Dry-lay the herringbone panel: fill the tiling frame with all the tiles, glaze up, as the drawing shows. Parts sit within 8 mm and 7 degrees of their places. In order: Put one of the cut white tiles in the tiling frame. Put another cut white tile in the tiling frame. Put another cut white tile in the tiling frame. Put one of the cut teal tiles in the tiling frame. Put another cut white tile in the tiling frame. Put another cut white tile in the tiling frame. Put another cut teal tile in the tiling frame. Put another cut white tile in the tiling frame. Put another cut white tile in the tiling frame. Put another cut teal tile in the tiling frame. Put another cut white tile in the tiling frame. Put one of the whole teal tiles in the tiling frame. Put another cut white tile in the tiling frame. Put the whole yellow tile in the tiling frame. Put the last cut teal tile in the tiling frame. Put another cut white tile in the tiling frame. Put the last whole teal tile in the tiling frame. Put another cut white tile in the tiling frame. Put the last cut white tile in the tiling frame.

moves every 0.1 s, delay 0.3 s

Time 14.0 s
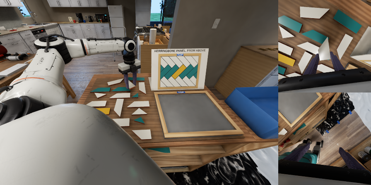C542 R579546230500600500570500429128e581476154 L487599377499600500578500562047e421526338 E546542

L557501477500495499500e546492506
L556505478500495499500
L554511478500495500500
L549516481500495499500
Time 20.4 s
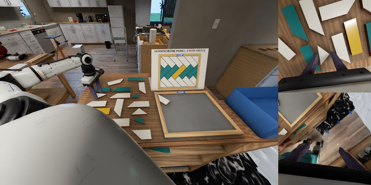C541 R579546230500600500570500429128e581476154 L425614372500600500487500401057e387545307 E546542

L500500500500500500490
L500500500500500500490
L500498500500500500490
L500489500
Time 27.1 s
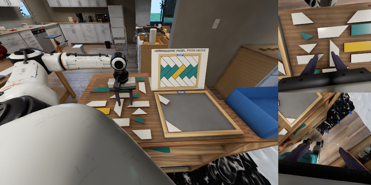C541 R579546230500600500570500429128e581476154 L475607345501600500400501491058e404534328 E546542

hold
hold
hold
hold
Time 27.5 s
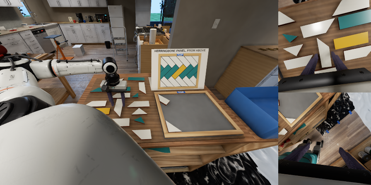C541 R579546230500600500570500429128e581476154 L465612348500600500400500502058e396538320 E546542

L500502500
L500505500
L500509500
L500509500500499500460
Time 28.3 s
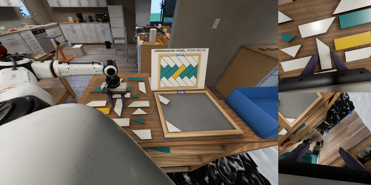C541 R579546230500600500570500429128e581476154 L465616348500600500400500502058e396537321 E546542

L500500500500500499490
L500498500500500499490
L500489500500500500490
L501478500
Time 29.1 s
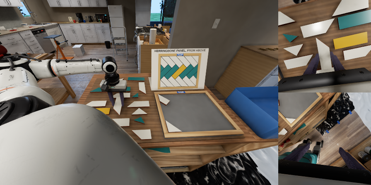C542 R579546230500600500570500429128e581476154 L466610348500600500400500501047e396537320 E546542

L554487486500489500500e546479533
L559492485500488500500e552476532
L561497484500487500500e558477528
L562499483500487499500
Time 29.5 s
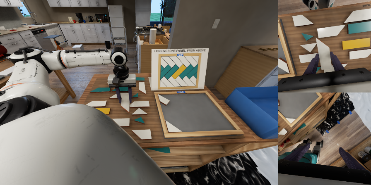C542 R579546230500600500570500429128e581476154 L481600344500600500400500491047e405534329 E546542

L562500483500488499500
L562500484500488499500
L562500484500487499500
L563500484500487499500e563492499
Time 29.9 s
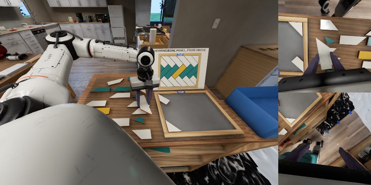C542 R579545230500600500570500429128e581476154 L508598337499600500404499472047e430523341 E546542

L562500484500487499500e561494494
L562500484500487499500e559498489
L562500484500488499500e558502484
L562500485501488499500e558502478
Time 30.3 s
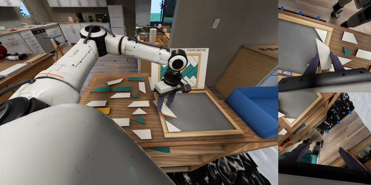C542 R579546230500600500570500429128e581476154 L535599330499600500411499454047e459520344 E546542

L561505485501487499500e555507474
L559510486500488498500e552512471
L553516488500489498500e547516469
L545519490501491499500
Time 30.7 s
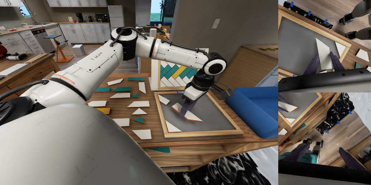C542 R579546230500600500570500429128e581476154 L561599323499600500421499438047e486520337 E546542

L532517493501494499500
L520512497501496499500
L509506501
hold
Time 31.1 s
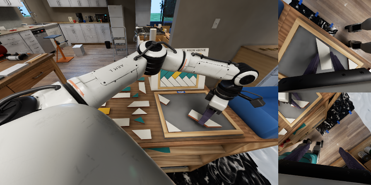C542 R579546230500600500570500429128e581476154 L583606317499600499431499427047e507526323 E546542

L500500501
hold
hold
L500502502
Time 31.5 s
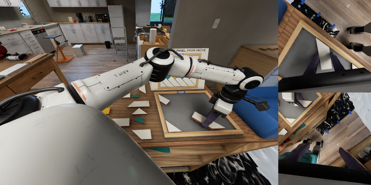C542 R579546230500600500570500429128e581476154 L586608317500600500433500426047e512530319 E546542

L499504502
L499506501
L500507500
L500507500
L500506499
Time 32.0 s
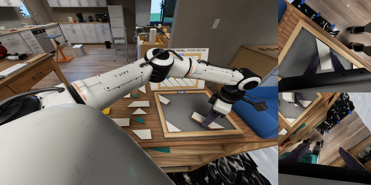C542 R579546230500600500570500429128e581476154 L586609317500600500433500426047e512530319 E546542

L500505499
hold
L500501500
hold
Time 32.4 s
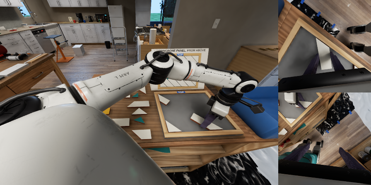C541 R579546230500600500570500429128e581476154 L586612317500600500433500426047e512532319 E546542

hold
L500501500500499500510
L500501500500499500506
L500501500500500500500
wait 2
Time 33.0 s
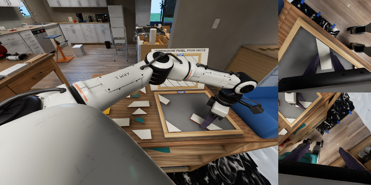C541 R579546230500600500570500429128e581476154 L586613317500600500434500425047e512533319 E546542

hold
L500495500
L500486500
L496478502
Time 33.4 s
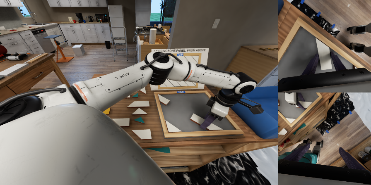C541 R579546230500600500570500429128e581476154 L586613317500600500433500425053e512533319 E546542

L490475506500498500500e489480510
L479478513500496500505
L467483520500495500500
L456488525500494500500
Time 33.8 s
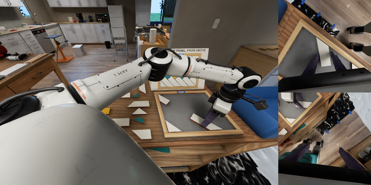C541 R579546230500600500570500429128e581476154 L585606318500600500434500425053e511530320 E546542

L450492529500493500500
L446496530499492501500e449491528
L445498530499492501500e448492523
L444500530499492501500e447495519
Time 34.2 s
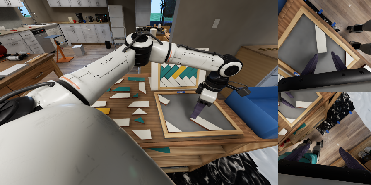C542 R579546230500600500570500429128e581476154 L570600327501600501440501420058e498523331 E546542

L444501529500492501500
L444500529500492501500
L444500529500492501500
L443500528500492501500
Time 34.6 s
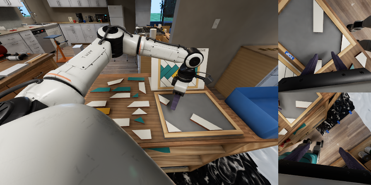C541 R579546230500600500570500429128e581476154 L546599339501600500450500413058e474520342 E546542

L443500527500492501500e448504498
L443500526500492501500e449504494
L444500526500493501500e451507491
L443501526500492501500e453510488
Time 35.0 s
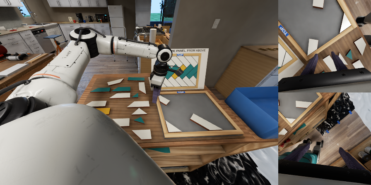C542 R579546230500600500570500429128e581476154 L521599351501600500461501408058e449521345 E546542

L443500525500492501500
L442500525500492501500
L443500525500492500500
L442500524500492501500
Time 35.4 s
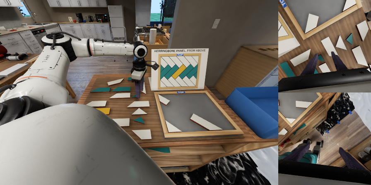C541 R579546230500600500570500429128e581476154 L496599362501600500473500404058e427524340 E546542

L442500523500492501500
L442500523500492501500
L442500522500492501500
L442504521501492501500
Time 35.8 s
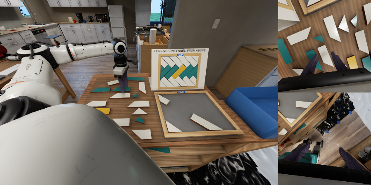C541 R579546230500600500570500429128e581476154 L471599373501600500484500401058e410531332 E546542

L443511520501492501500
L447518519500493501500
L453525517500494500500e494508491
L464525513501495500500
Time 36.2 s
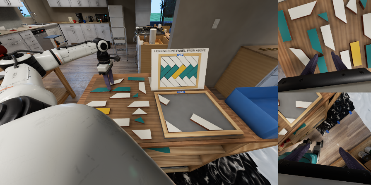C541 R579546230500600500570500429128e581476154 L445600382501600500496500400058e399536324 E546542

L476520509501497501500
L486512504
L495505502
hold
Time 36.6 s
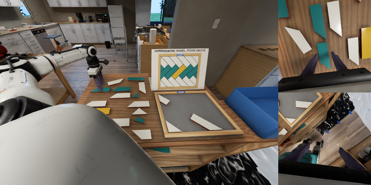C542 R579546230500600500570500429128e581476154 L427610388501600500505500400058e396539320 E546542

L501500500500499500500
hold
hold
L501502500
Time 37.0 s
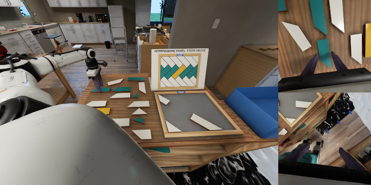C541 R579546230500600500570500429128e581476154 L424613389500600500505500400058e396539320 E546542

L501505500
L501508499
L500509500500500500460
L500506500500500500460
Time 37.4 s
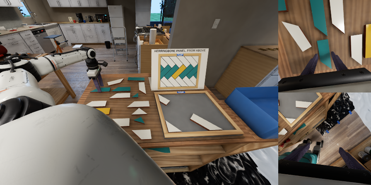C541 R579546230500600500570500429128e581476154 L425613389500600500506500400058e396539320 E546542

L500502500500500500460
hold
L500500500500500500460
L500500500500500500490
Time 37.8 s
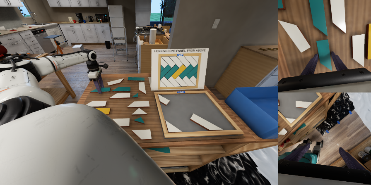C541 R579546230500600500570500429128e581476154 L425616389500600500506500400058e396539320 E546542

L500498500500500500490
L500488500500500500490
L502477500
L508471497500499500500
L517471493500497500500
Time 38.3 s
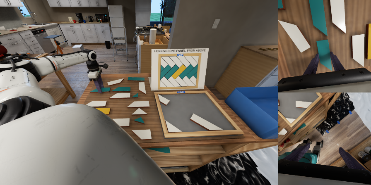C542 R579546230500600500570500429128e581476154 L425615389500600500506500400047e396539320 E546542

L531475487500494500500
L543481482500492500500
L553487478500490500500
L559492476499489499500
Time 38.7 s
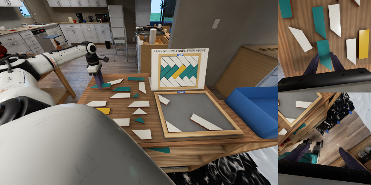C541 R579546230500600500570500429128e581476154 L430604387500600500509500400047e396539320 E546542

L560497475499489499500
L560499475499488499500
L561500475500488499500
L561500475500489499500e532484521
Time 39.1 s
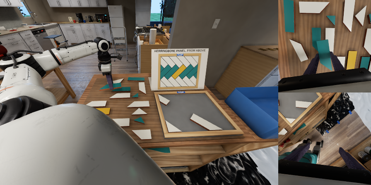C541 R579546230500600500570500429128e581476154 L453599377499600500524501403047e399536324 E546542

L560500475499489500500e536482522
L560499476499488499500e541482521
L560500475500488499500e545484519
L561499475500488499500
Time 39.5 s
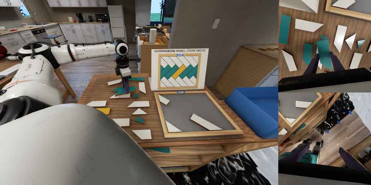C542 R579546230500600500570500429128e581476154 L480599367499600501540501408047e410531333 E546542

L561499475500488499500
L560500476500488499500
L559505476500489499500e556493506
L557510477500489499500e557496502
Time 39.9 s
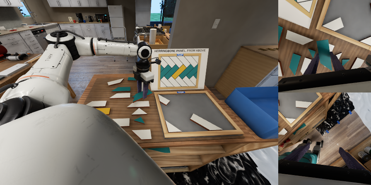C541 R579546230500600500570500429128e581476154 L506599356499600500556500417047e430523341 E546542

L551515479500490499500e552499498
L543519483500492499500
L531517489500494499500
L519512493500496499500
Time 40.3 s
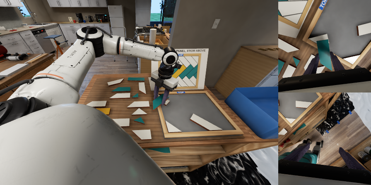C541 R579546230500600500570500429128e581476154 L531602346499600500569500428047e455521345 E546542

L508506497
hold
L500499501
hold
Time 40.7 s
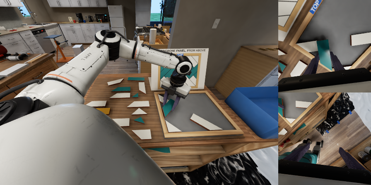C542 R579546230500600500570500429128e581476154 L543608341500600500575500433047e470523343 E546542

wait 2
L500502500
L501504499500499500500
L501506499
L500507500
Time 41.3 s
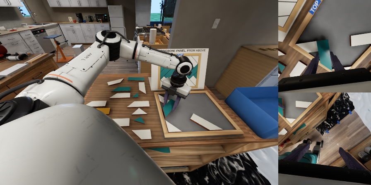C541 R579546230500600500570500429128e581476154 L544608341500600500575500433047e471523343 E546542

L498507501
L498506501
L499504500
L500502500
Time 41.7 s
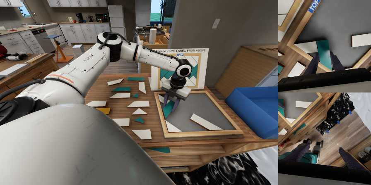C541 R579546230500600500570500429128e581476154 L544611341500600500575500434047e471524343 E546542

L500501500
hold
hold
L500500500500500500510
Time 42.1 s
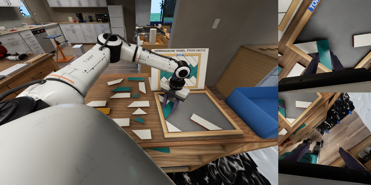C541 R579546230500600500570500429128e581476154 L543613341500600500575500434047e471525343 E546542

L500500500500500500506
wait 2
L500496500
L500488500
L497482502500501500500
